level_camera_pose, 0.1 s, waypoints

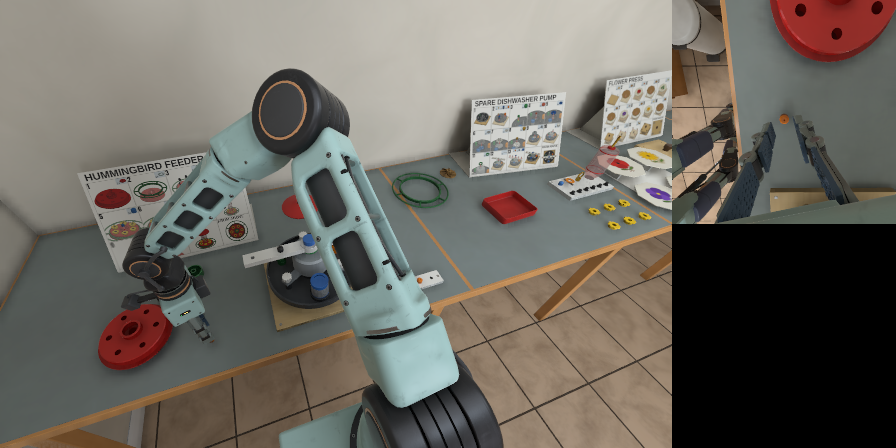R -312 661 307, 0 100 0, -55 0 84, 31. Base. Camera 728, 0 71 70, 100 0 0
R422665327500600500445500584031 B500500500

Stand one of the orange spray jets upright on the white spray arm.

R422665327499600500445500584031 B499500500
